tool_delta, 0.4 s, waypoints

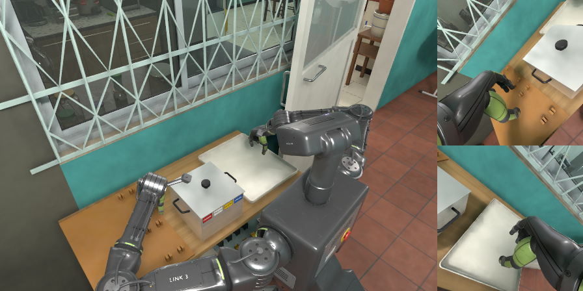R 169 875 1080, 1 100 -1, -63 2 78, 38, tips 15 10 125, 15 83 125, 6 44 74, -10 40 66, -21 39 60. L -213 828 712, 0 100 -1, 39 -1 -92, 46, tips 15 -16 124, 24 -77 126, 6 -78 126, -10 -40 66, -21 -39 59. Base. Camera 1089, 0 62 78, 100 1 0

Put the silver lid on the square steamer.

done
